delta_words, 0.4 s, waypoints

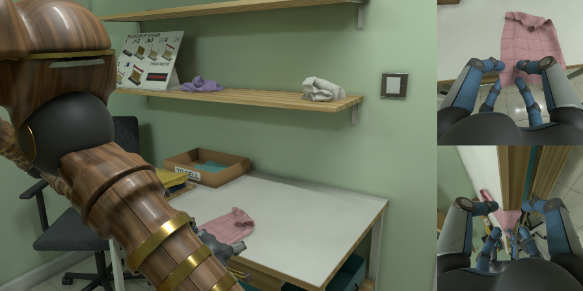R -19 595 908, 25 52 82, -88 47 -3, 75, tips 0 -47 179, 47 0 179, 0 47 179, -47 0 179. L -127 604 1073, 61 53 60, 76 -60 -25, 45, tips 0 32 179, 30 0 179, 0 -32 179, -30 0 179. Base. Camera 617, -1 28 96, 100 4 0

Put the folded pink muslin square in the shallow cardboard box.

Rt500500500i500500500m500499500r500500500 L left 1 up 1 away 1 close 7t500497499i495500498m500506498r505500498 B500500500
